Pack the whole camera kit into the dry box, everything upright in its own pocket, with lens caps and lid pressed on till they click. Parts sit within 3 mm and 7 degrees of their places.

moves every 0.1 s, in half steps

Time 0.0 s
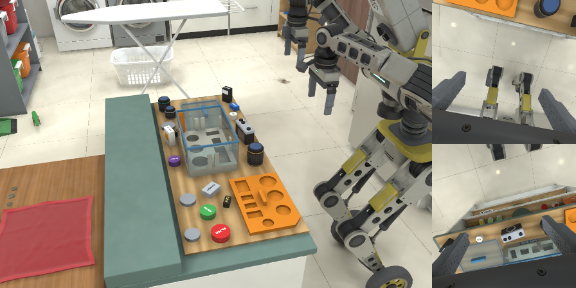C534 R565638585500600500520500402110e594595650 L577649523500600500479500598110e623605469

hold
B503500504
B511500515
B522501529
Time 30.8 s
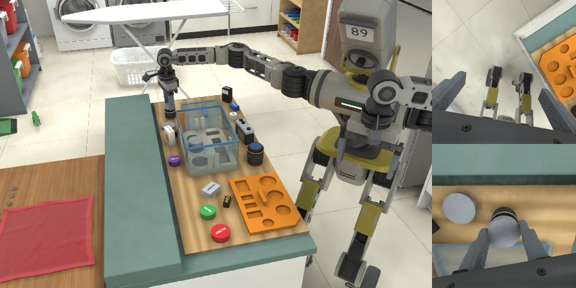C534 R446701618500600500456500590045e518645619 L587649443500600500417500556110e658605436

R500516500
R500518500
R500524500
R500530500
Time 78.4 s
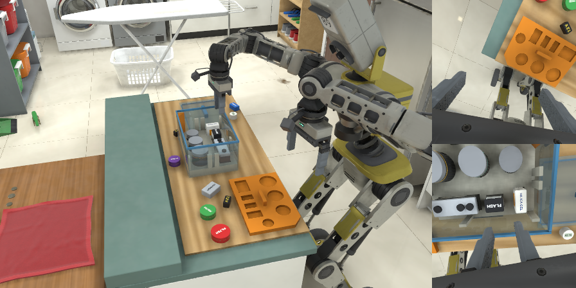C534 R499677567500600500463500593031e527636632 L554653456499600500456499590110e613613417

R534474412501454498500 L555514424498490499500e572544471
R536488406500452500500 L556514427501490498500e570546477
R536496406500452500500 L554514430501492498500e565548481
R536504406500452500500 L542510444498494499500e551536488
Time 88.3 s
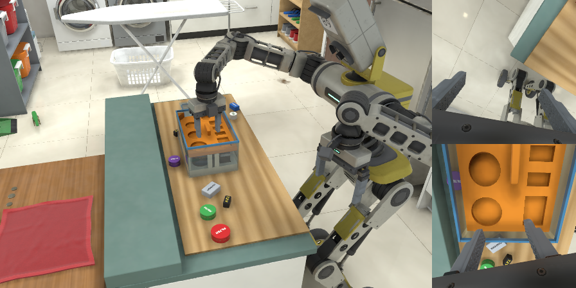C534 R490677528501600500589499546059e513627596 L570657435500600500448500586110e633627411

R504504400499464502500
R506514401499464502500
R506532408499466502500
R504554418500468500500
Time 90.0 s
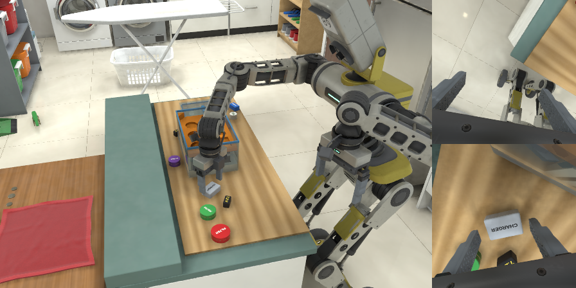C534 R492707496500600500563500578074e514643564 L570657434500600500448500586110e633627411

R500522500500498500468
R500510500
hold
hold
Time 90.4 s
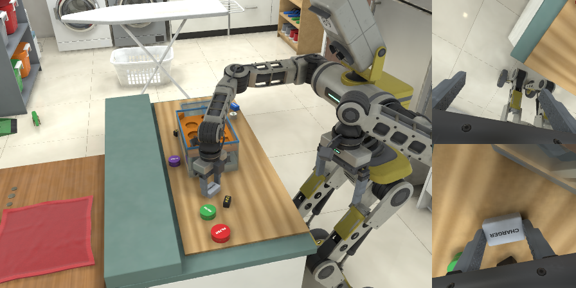C534 R492711496500600500562500578055e514644564 L570657435500600500448500586110e633627411

R500486500
R500462500
R502434501
R502414504500498500500
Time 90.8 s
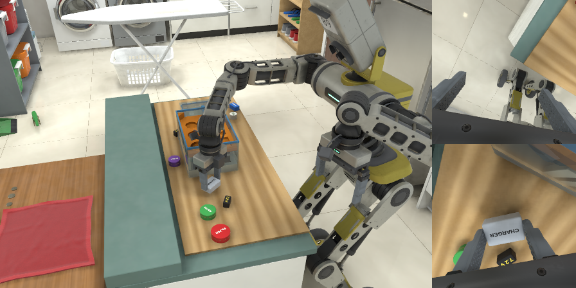C534 R492703497500600500562500578055e514640565 L570657434500600500448500586110e633627411

R504402512500486500500
R506402523500466500500
R511410538501452498500
R517422557501446498500
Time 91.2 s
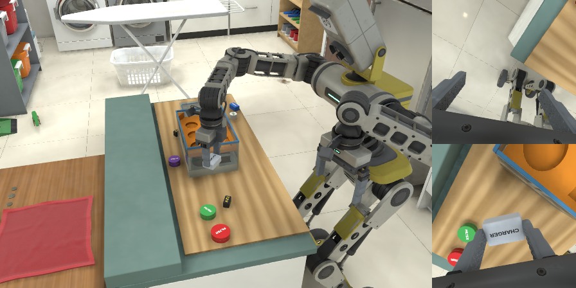C534 R493682502500600500543500590055e514630571 L570657434500600500448500586110e633627411

R522440572500446500500
R524462586500446500500
R527486593501446498500
R529504594501448498500
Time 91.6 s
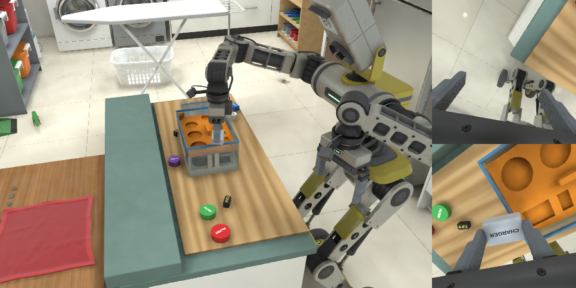C534 R498673520499600500502500600055e513627590 L570657434500600500448500586110e633627411

R527514583501458498500
R520516564501476498500
R512512539501490498500
R504506515e504496515
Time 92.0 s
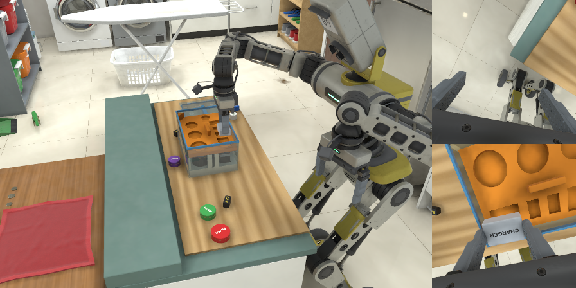C534 R503675534500600500481500598055e515630605 L570657435500600500448500586110e633627411

hold
hold
R500502500
hold
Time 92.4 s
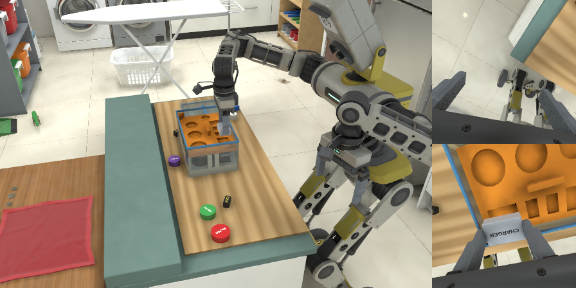C534 R503676534500600500481500598055e515629605 L570657435500600500448500586110e633627411

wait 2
R502502501
hold
R500500500
hold
R500502500
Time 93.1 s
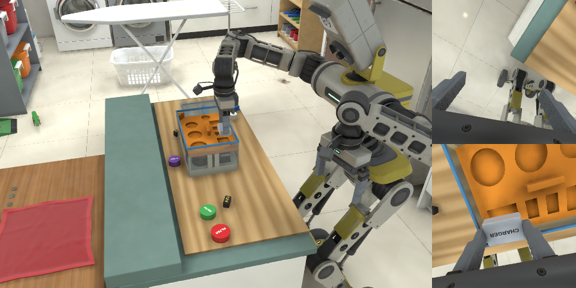C534 R503676534500600500481500598055e515629605 L570657434500600500448500586110e633627411

R500520500500496500500
R500538500500492500500
R500542500500492500500
R500538500
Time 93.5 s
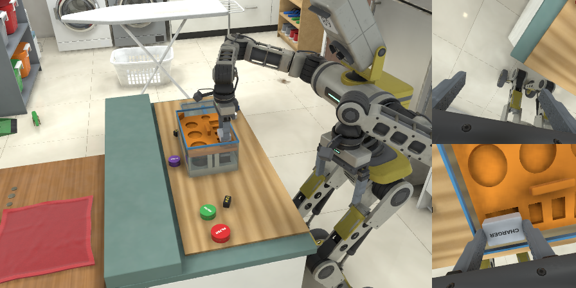C534 R503681534500600500478500597055e514632605 L570657434500600500448500586110e633627411

R500528500
R500520500
R500516500
R500514500
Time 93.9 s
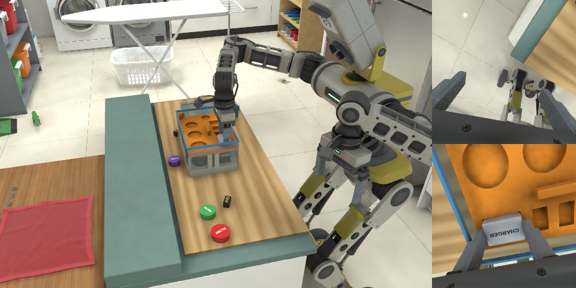C534 R503688534500600500477500597055e514634605 L570657434500600500448500586110e633627411

R500508500
hold
hold
R500500500500500500500
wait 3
R500500500500500500510
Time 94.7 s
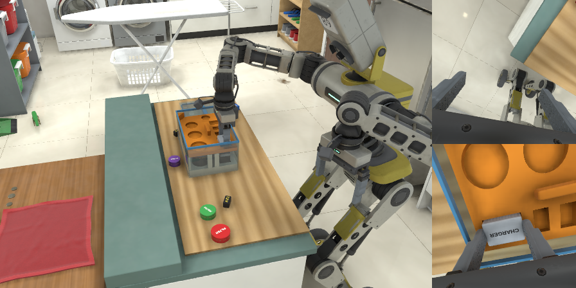C534 R503688534500600500477500597055e514635606 L570657434500600500448500586110e633627411

R500500500500500500508
hold
hold
R500490500
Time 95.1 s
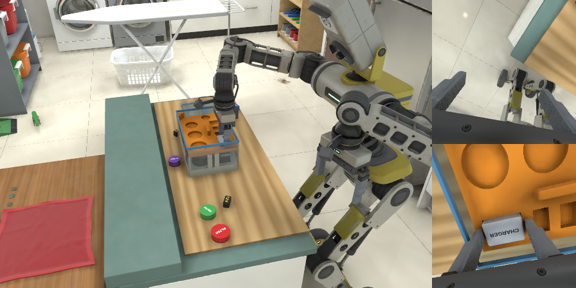C534 R503688534500600500477500597063e514635606 L570657434500600500448500586110e633627411

R500468500
R501442496
R501420488500496500500
R501420469500486500500
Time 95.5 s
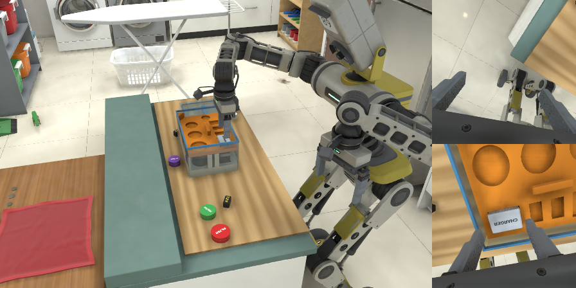C534 R503679534500600500476500597063e514630604 L570657435500600500448500586110e633627411

R501448441501470498500
R502486417501456498475
R502524410500448500500
R501550412499444502500
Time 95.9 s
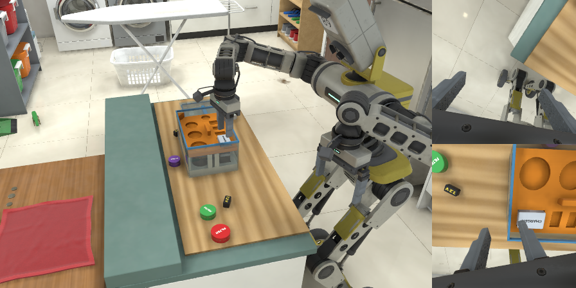C534 R503672517501600500448500585038e513628588 L570657434500600500448500586110e633627411

R500566416499442502500
R503572420500440500500
R502574422500440500500
R500574423499444502500
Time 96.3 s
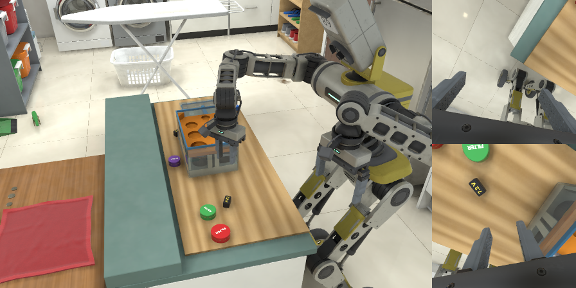C534 R504687499501600501416500554038e513636570 L570657435500600500448500586110e633627411

R500574423499448502500
R500568431499456502500
R501554445499474502500
R500536464497490501500
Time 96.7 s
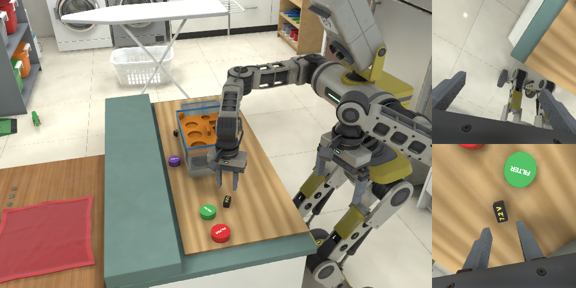C534 R505701484500600501403500525038e517643555 L570657434500600500448500586110e633627411

R499518483497496501500
hold
hold
hold
hold
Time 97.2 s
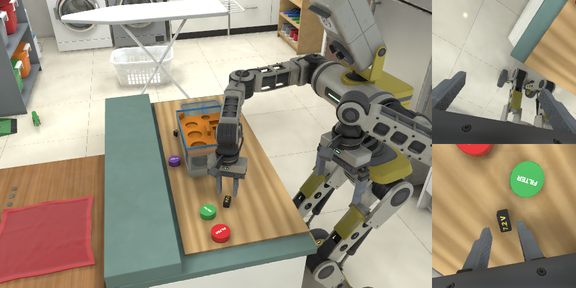C534 R505703482500600500403500524038e518645553 L570657434500600500448500586110e633627411

hold
R500498500
hold
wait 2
R498520499
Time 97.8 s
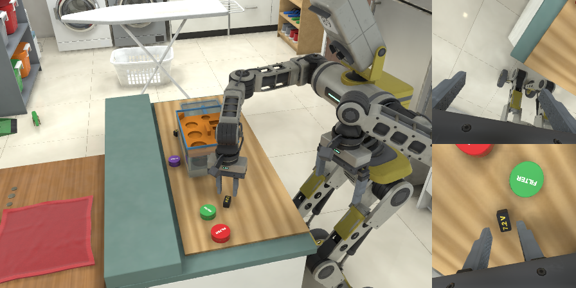C534 R505703482500600500403500524038e518645553 L570657434500600500448500586110e633627411

R498540499
R500542500
R500532500500500500470
R500518500
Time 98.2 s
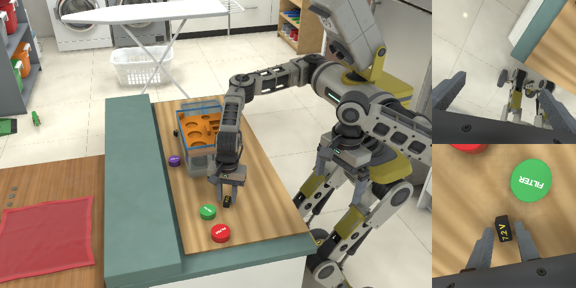C534 R504710482500600500403500524032e518649553 L570657434500600500448500586110e633627411

hold
hold
R501502503
R500482507500502500500
R498454518500506500500
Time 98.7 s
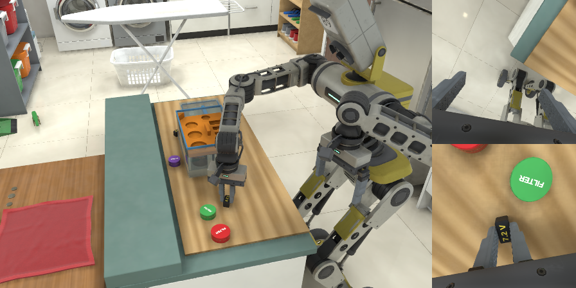C534 R504709483500600500403500524019e518648553 L570657434500600500448500586110e633627411

R498426532500514500500
R498414547501524498500
R496412557501534498500
R494416563500540500500
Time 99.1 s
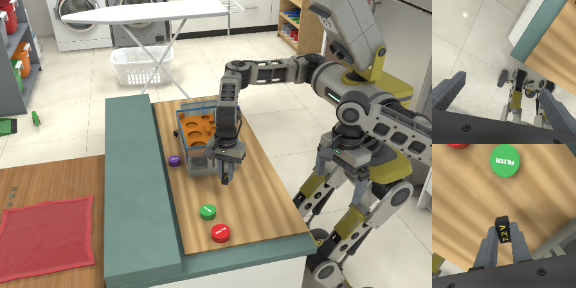C534 R504694490500600500407500537019e514639564 L570657434500600500448500586110e633627411

R495426573500542500500e490452570
R492436584501542498500
R493452594501542498500
R492466598501542498500
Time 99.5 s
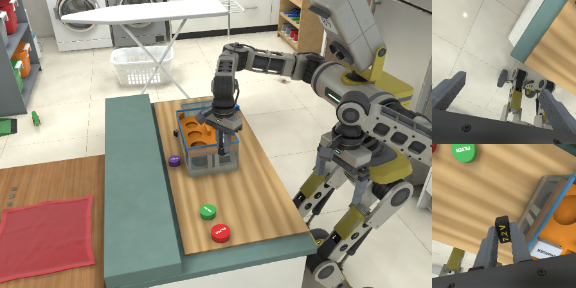C534 R502678510500600499426500567019e512630581 L570657434500600500448500586110e633627411

R492480603501542498500
R491492604501542498500
R492500605501542498500
R491504607503542499500
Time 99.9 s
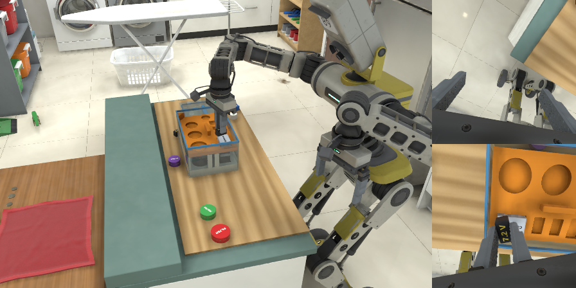C534 R500675530500600499447501585019e514630603 L570657434500600500448500586110e633627411

R491504604503538499500
R492504598500530500500
R493504579500518500500
R496502557500508500500
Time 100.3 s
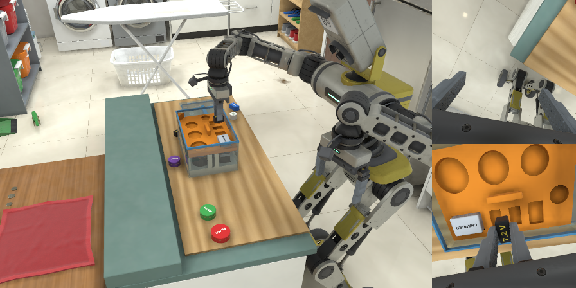C534 R498676552500600499471500596019e520633621 L570657435500600500448500586110e633627411

R497502529
R499500509
R500500500503500499500
hold
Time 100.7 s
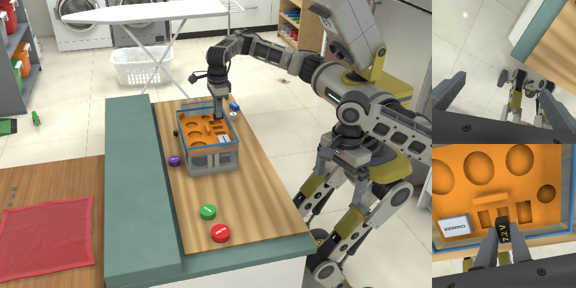C534 R498676557500600500473500596019e522634624 L570657434500600500448500586110e633627411

hold
R498518499500504500500
R498536499498508499500
R500542500498506499500
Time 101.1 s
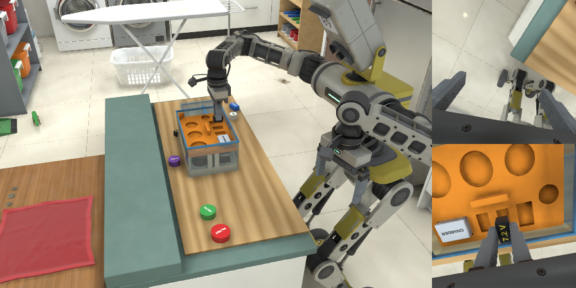C534 R497679557500600501475499597019e522635624 L570657434500600500448500586110e633627411

R500536500e503506507
R500528500
R500520500
R500516500
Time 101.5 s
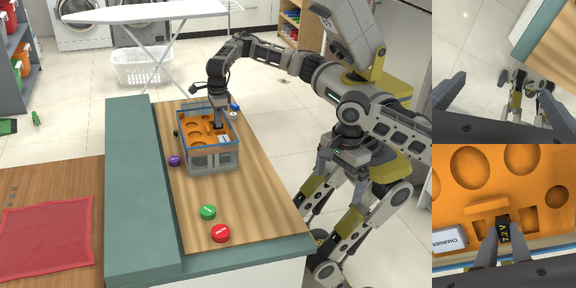C534 R497687557500600500477500597019e522637625 L570657434500600500448500586110e633627411

R500514500
hold
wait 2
R500500500500500500500
hold
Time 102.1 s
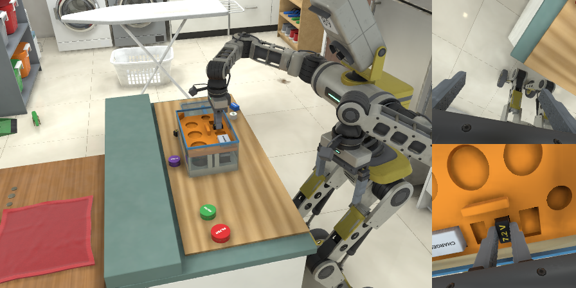C534 R497688557500600500477500597019e522637625 L570657434500600500448500586110e633627411

hold
hold
R500500500500500500510
R500500500500500500508
hold
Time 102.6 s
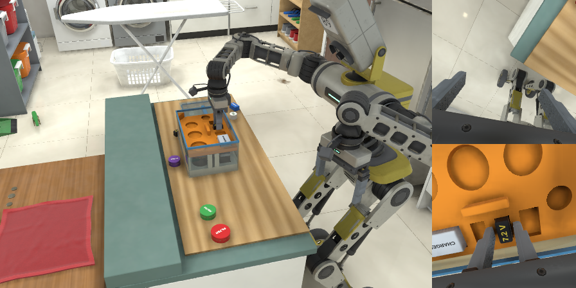C534 R497688557500600500477500597027e522637625 L570657434500600500448500586110e633627411

hold
R498490499
R497468498
R487442494
